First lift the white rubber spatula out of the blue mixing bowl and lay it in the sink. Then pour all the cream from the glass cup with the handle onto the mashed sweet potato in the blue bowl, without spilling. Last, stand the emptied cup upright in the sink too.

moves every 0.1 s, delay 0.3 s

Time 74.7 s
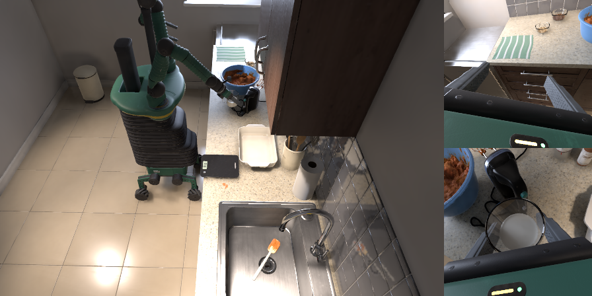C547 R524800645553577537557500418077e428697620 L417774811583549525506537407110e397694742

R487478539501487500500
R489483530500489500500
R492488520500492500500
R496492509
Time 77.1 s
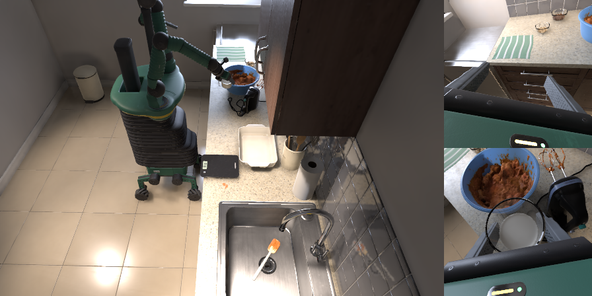C547 R514786673538577552581500441077e421695630 L417774811583549525506537407110e397694742

R531506534491486493500
R532506536491485492500
R532505536491485492500
R532505535491485492500e531522525
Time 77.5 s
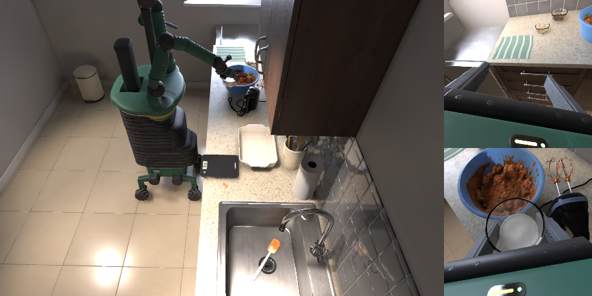C547 R524789683535579550588489455077e434699635 L417774811583549525506537407110e397694742

R532505535491485491500
R532505535491485491500
R530504533491486491500
R526504528492486490500
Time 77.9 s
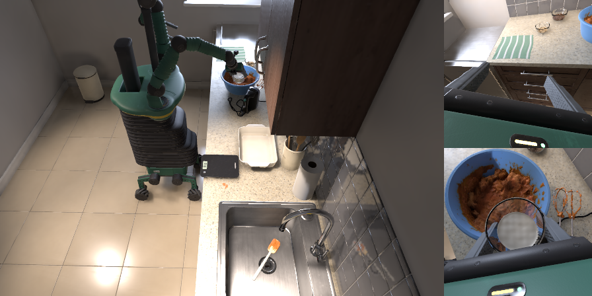C547 R536792697533582546594476475077e444706643 L417774811583549525506537407110e397694742

R520503523492486489500
R514502516493486488500
R510501511494486488500
R507500507494486487500
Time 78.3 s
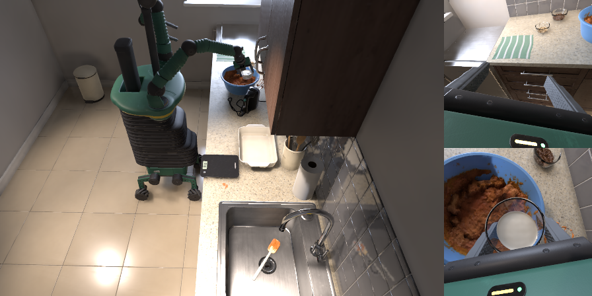C547 R549795712534584542593463500077e456718653 L417774812583549525506537407110e397694742

R505499505494487487500
R503499505494488486500
R502498505495489486500
R501497504496491487500
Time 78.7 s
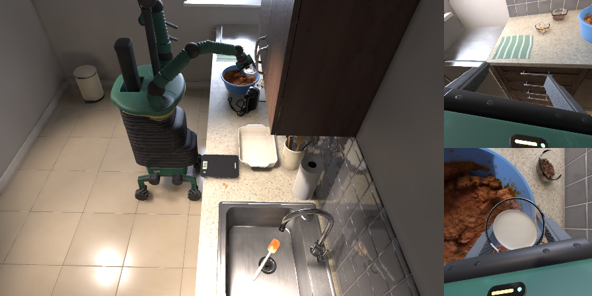C547 R555797718540582541582448524077e459723657 L417774811583549525506537407110e397694742

R501495503496492488500
R501495503496493488500
R500494503497493487500
R499493504498494487500
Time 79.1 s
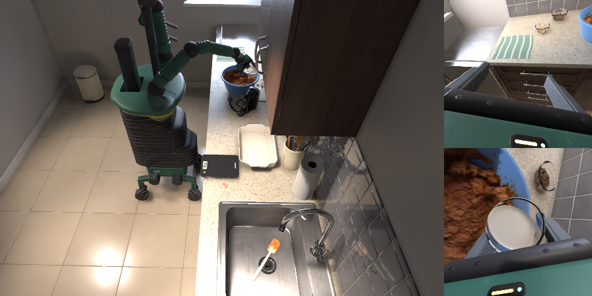C547 R556798721549576543565436540077e457721656 L417774811583549525506537407110e397694742

R499492502498495487500
R498492502498495486500
R498491502498496486500
R498490501498497486500
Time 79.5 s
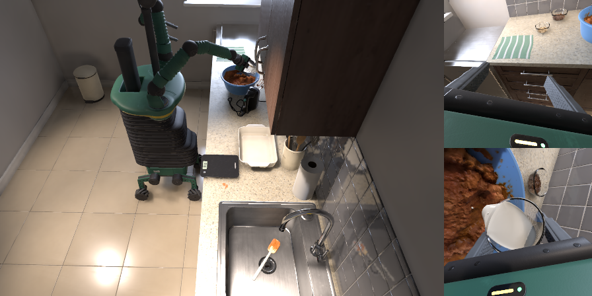C547 R557797723558568545548427549077e455719655 L417774811583549525506537407110e397694742

R497489501498497486500
R497488501498497486500
R496488500499498486500
R496488500499499485500
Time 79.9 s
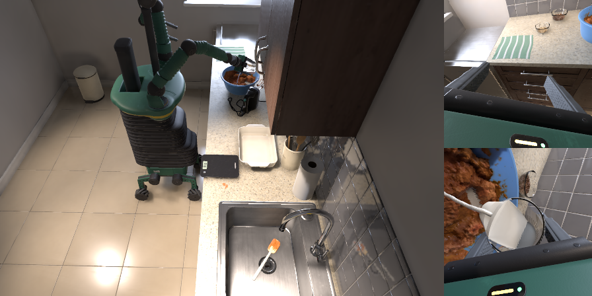C547 R557794724568556546528421554077e454717654 L417774811583549525506537407110e397694742

R496487499499500485500e497499505
R495487500498500485500e499500502
R495487499499501485500e501502501
R494487499499501485500e503503501
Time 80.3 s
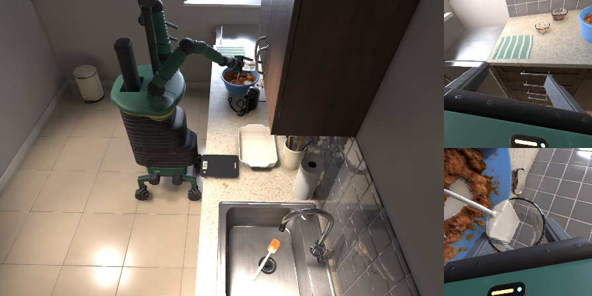C547 R556790725577541548509418556077e452715654 L417774811583549525506537407110e397694742

R494486499499501485500e504504501
R494486498499501485500e504505503
R494487499499501486500e504506504
R493486500499501486500e505507505
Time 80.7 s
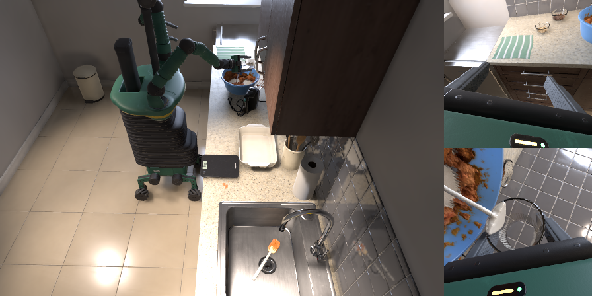C547 R554785725585524546491419558077e452715655 L417774811583549525506537407110e397694742

R494487499499501486500e506508504
R494489499499501488500
R496491499499501491500
hold
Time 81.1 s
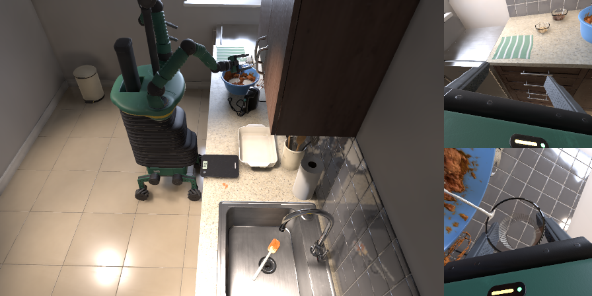C547 R552779725589504545473425560077e454718656 L417774811583549525506537407110e397694742

hold
hold
Re504502495
Re512504485
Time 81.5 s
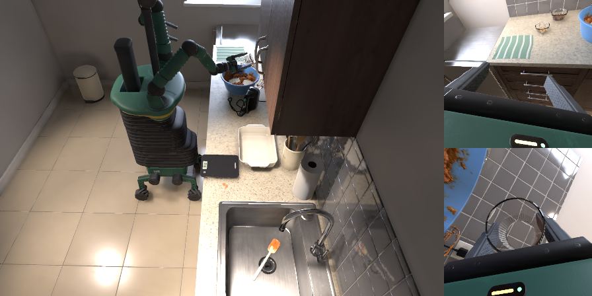C547 R551777725590495544467428561077e455720658 L417774811583549525506537407110e397694742

Re517507478
R499498498e519510475
Re519513474
Re519515474
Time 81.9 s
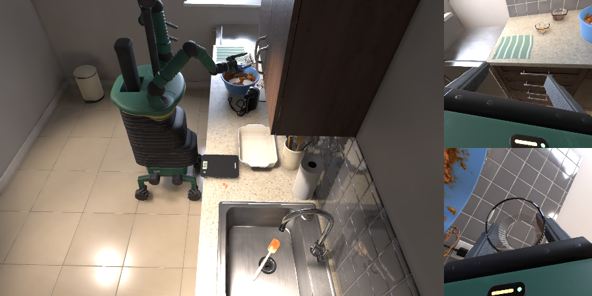C547 R551777725590496543467429562077e457721655 L417774812583549525506537407110e397694742

R498497499e519517474
R498497499501499499500e519521474
Re518524474
Re517528474
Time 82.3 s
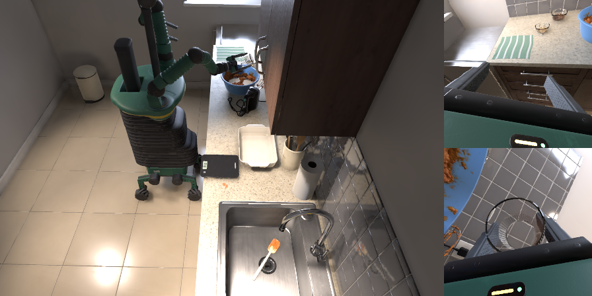C547 R551777725590496543467428562077e467727641 L417774811583549525506537407110e397694742

R500498499500500501500e514526477
R502500498501500506500e507513484
R503503497502500513500
R504507497503501521500
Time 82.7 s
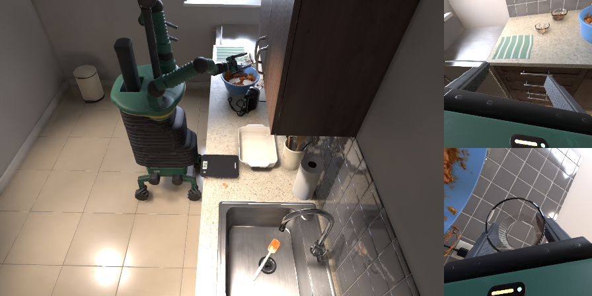C547 R551777725590496544467428561077e473735633 L417774811583549525506537407110e397694742

R505509496504502526500
R505509496504502528500
R505509496504502528500e491484500
R504509495504502528500e492487503
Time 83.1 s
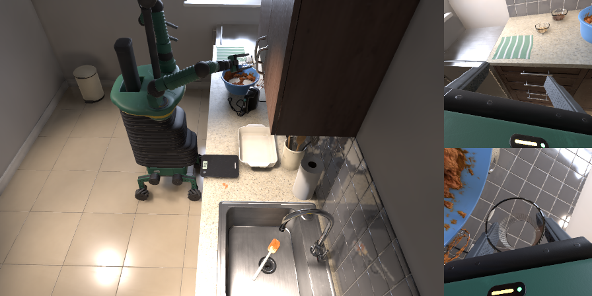C547 R553779724590512543482422559077e473736627 L417774811583549525506537407110e397694742

R503508493505503528500e494491504
R499505487508505527500e497496497
R494503479510507525500
R487502466512511522500
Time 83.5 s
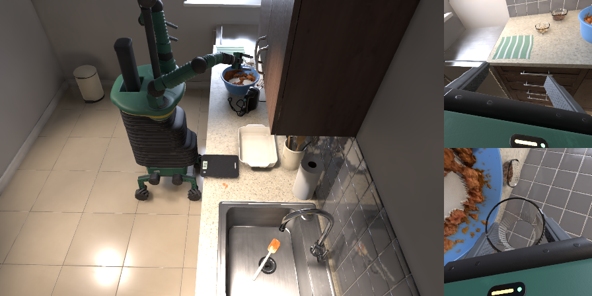C547 R556785723579545541518418555077e469729627 L417774811583549525506537407110e397694742

R482500455513514519500
R479498449513516515500
R478498447512517512500
R477498448512518511500
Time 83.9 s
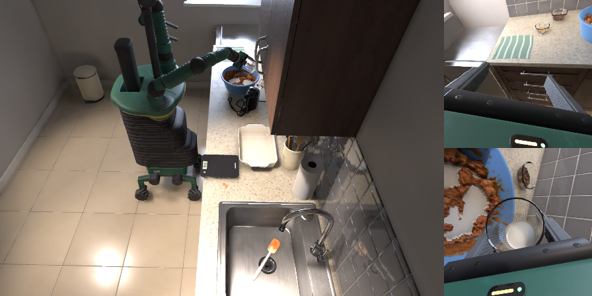C547 R554787715563565542553424539077e468727622 L417774812583549525506537407110e397694742

R477498448512518511500
R478498448512518511500
R478498447512518511500
R477499447512518511500
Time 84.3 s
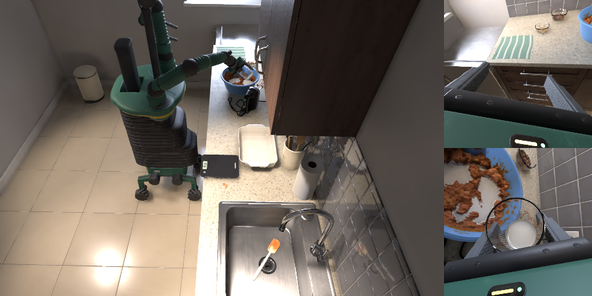C547 R545785691560569540574433505077e454718603 L417774811583549525506537407110e397694742

R477499447513518511500
R477499448513518511500
R477498448512517510500
R477498448512517511500
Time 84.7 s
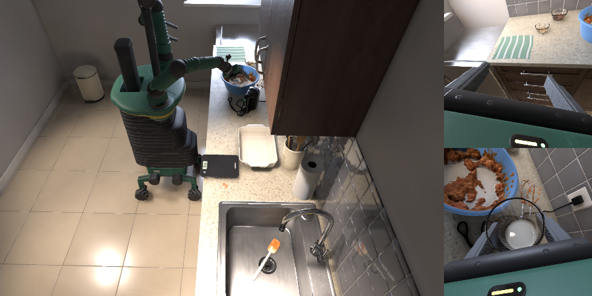C547 R538784671560571537580444477077e443714593 L417774811583549525506537407110e397694743

R477498448513518511500
R477498448513518511500
R477498448512518511500
R477498449512518511500
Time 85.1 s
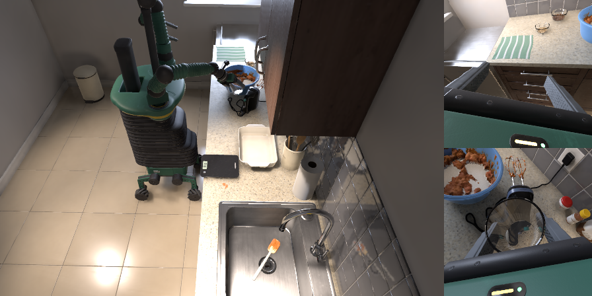C547 R528783647558573536576466444077e424717576 L417774811583549525506537407110e397694743

R479498453512516510500
R483499463509513508500
R487500474506509506500
R493500488503505504500
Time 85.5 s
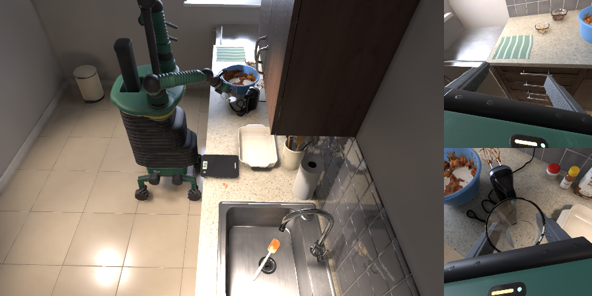C547 R519782625557575535562489422077e409723567 L417774811583549525506537407110e397694743

R497499497
hold
hold
hold
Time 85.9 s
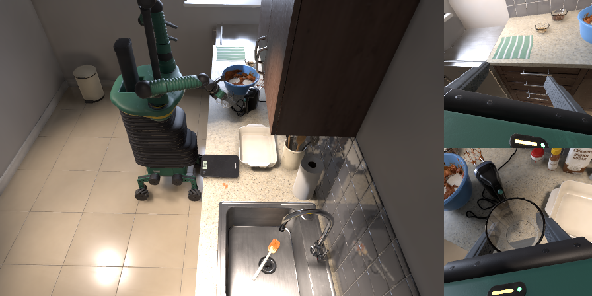C547 R515782616555576535553500415077e405726565 L417774811583549525506538408110e397694742

hold
R499499501
hold
hold
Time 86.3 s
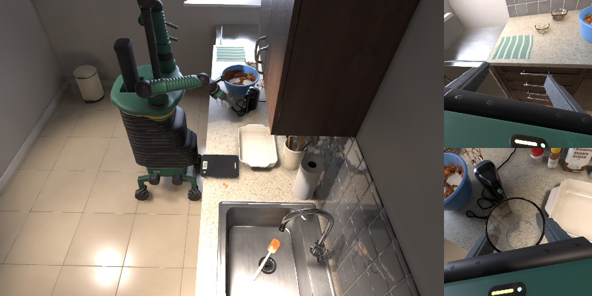C547 R515782616555576534553500415077e405726565 L417774811583549525506537407110e397694742

hold
B500498500
B500495500
B500490500
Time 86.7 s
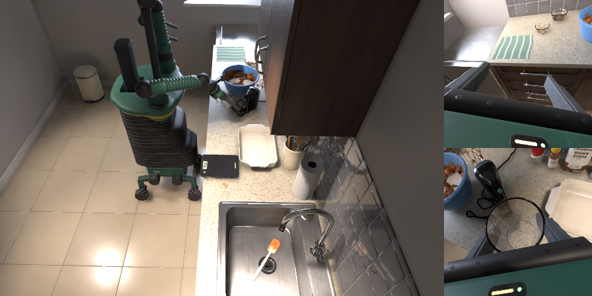C547 R515782616555576534553500415077e405725565 L417774811583549525506537407110e397694742

R499499498 B500484500
B500478500
B500473500
B500469500
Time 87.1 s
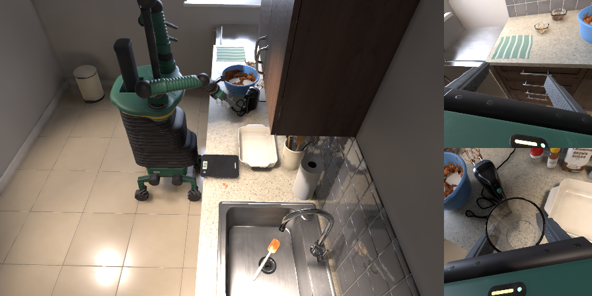C547 R515782614555576534553500415077e405725561 L417774809583549525506537407110e397694738

B500464499
B500460499
B500455500
B500451500
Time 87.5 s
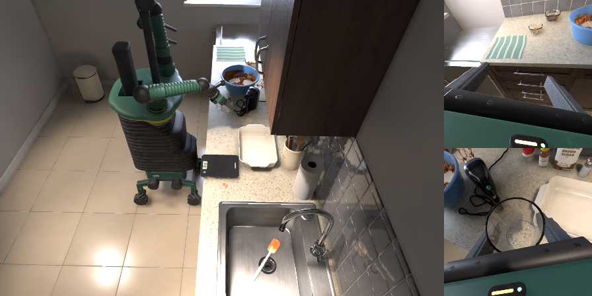C547 R515782603555576534553500415077e404726551 L417774798583549525506537407110e397694728

B500447500
B500444499
B500440499
B500438500
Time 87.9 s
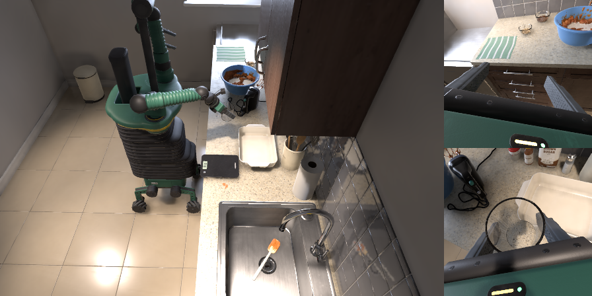C547 R515782583555576534553500415077e404726532 L417774778583549525506537407110e397694709

B500435500
B500433499
B500431499
B500429500
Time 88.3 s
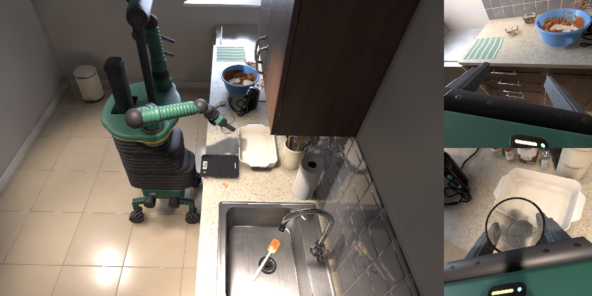C547 R514782557555576534553500415077e404726505 L417774752583549525506537407110e397694682

B500428500
B500427499
B500427499
B500427499
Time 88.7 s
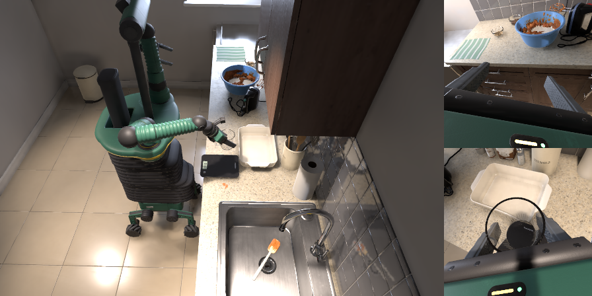C547 R514782526555576534553500415077e403726475 L417774721583549525505537407110e396694652

B500428499
B500429500
B500430500
B500431499
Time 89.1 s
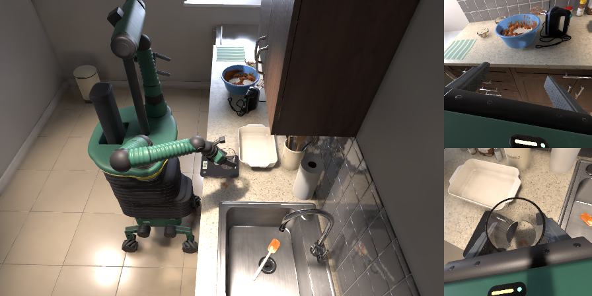C547 R514782493555576534552500415077e403725442 L417774688583549525505537407110e396694620

B500433499
B500435500
B500438500
B500441499
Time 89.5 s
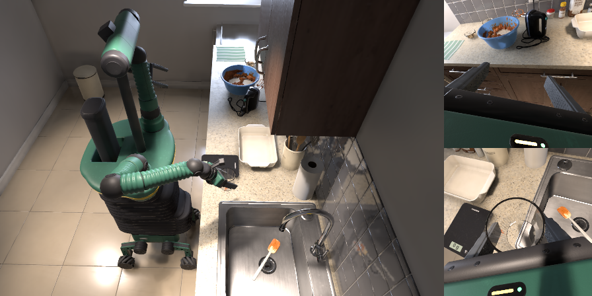C547 R513782457555576534552500415077e402725403 L417774653583549525505538407110e396694581

B500445499
B500448500
B500452500
B500456500
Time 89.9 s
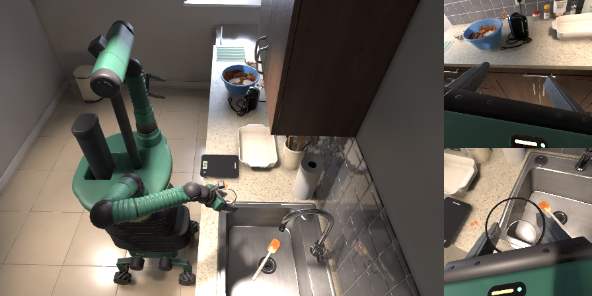C547 R512782429555576534552500415077e402725377 L416773625584549525505538408110e396694554

B500461499
B500465499
B500470500
B499475500
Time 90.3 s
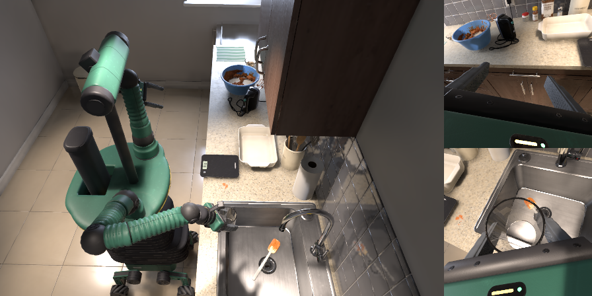C547 R512782409555576534552500415077e401725357 L416773604584549525505538408110e395695535

B499480500
B500486500
B500491500
hold
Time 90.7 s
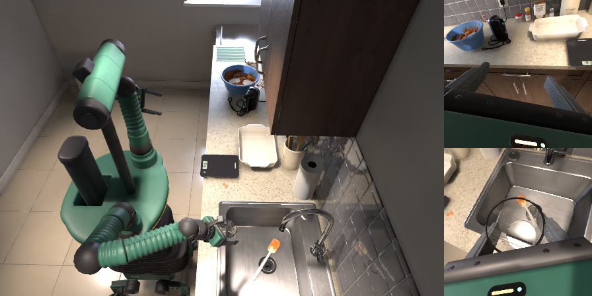C547 R512782397555576534552500415077e401725348 L416773593584549524505538408110e395695525

hold
hold
hold
hold
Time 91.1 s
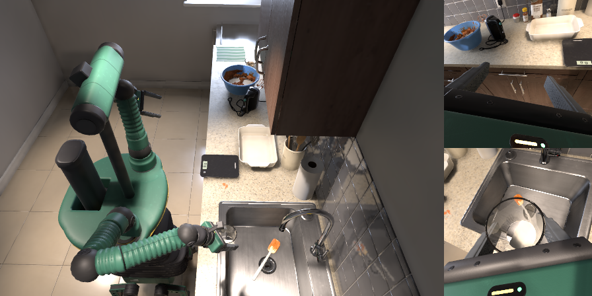C547 R512782393555576534552500415077e401725343 L416773588584549524505538408110e395695521

hold
R509507494500504500500
R520516490500508500500
R530524486500512500500
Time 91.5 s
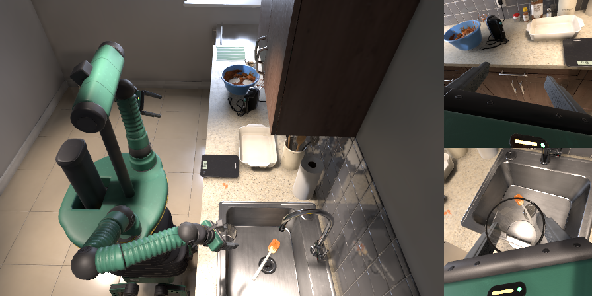C547 R512782393555576534552500414077e401725343 L416774589584549524505537407110e395694521

R536529482499514499500
R538532481499514499500
R538533482499513499500
R537534484499512499500
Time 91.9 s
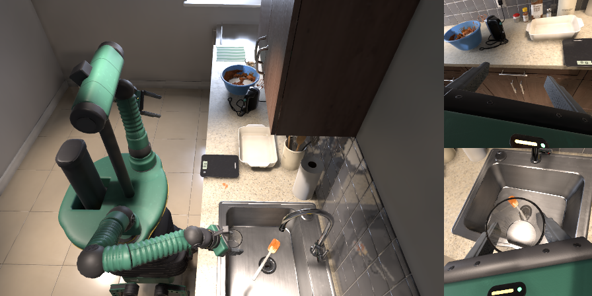C547 R519789389558576528543501410077e407723345 L416774589584549524505538407110e395694521

R536535487499510499500
R535536489499508500500
R534538491499506500500
R533539494500504499500
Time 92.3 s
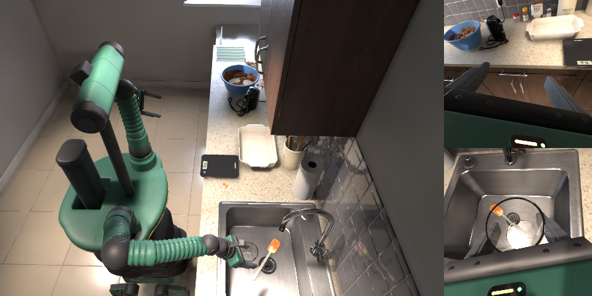C547 R536805382562576517525501403077e424722351 L416774589584549524505537407110e395694521

R533540497500503499500
R532541498
R531541499
R527540498
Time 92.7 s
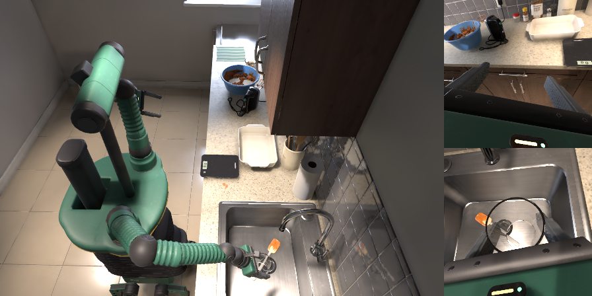C547 R553825378563577511517501401077e446734356 L416774589584549524505537407110e395694521

R523540499
R518540499
R515539499
R512539500
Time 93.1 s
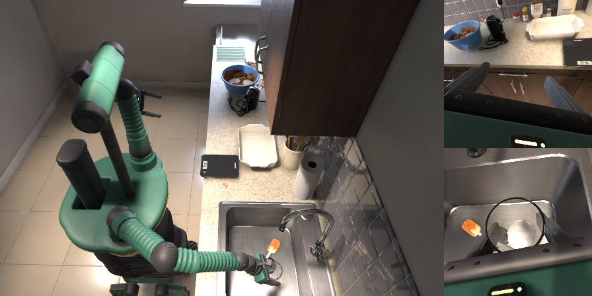C547 R566844378563577511516501401077e458752358 L416774589583549524505537407110e395694521

R509540500
R505534500
R503525500
R501512499
